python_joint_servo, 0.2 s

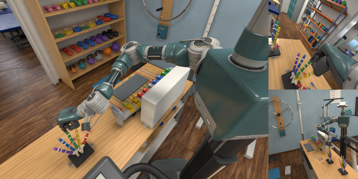R joints 69 41 -90 104 14 -62 90, 629 -72 1029, 34 8 -94, 94 -6 34, 0, tips 21 45 80, 17 49 125, 6 44 75, -10 40 66, -22 39 60. Torso joints 828. Base. Camera 340 267 1577, -4 -73 -68, -100 6 -1
arm.servo_j([1.210, 0.712, -1.576, 1.821, 0.236, -1.090, 1.565])
arm.gripper.move(0.000)
arm.move_thumb(0.021, 0.045, 0.080)
arm.move_index(0.017, 0.049, 0.125)
arm.move_middle(0.006, 0.044, 0.075)
arm.move_ring(-0.010, 0.040, 0.066)
arm.move_little(-0.022, 0.039, 0.060)
torso.move(0.828)
base.move(0.000, 0.000, 0.000)

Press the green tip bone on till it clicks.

arm.servo_j([1.243, 0.700, -1.571, 1.816, 0.302, -1.109, 1.512])
arm.move_thumb(0.021, 0.045, 0.081)
arm.move_index(0.017, 0.048, 0.125)
arm.move_middle(0.006, 0.043, 0.075)
